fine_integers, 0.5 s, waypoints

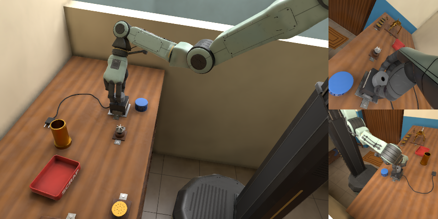R 658 -11 85, 0 0 -100, -8 100 0, 38, tips 20 27 148, 31 84 150, 7 84 150, -13 51 67. Camera 332 671 704, 13 -73 -67, -95 -28 11
65759,-1062,8476,-1184,31377,41,3814,2049,2661,14843,3120,8404,14969,725,8367,14993,-1342,5127,6693

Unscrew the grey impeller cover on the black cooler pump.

65775,-1010,8529,-416,31395,58,4146,2048,2535,14849,3150,8636,15046,731,8599,15033,-1340,5131,6685
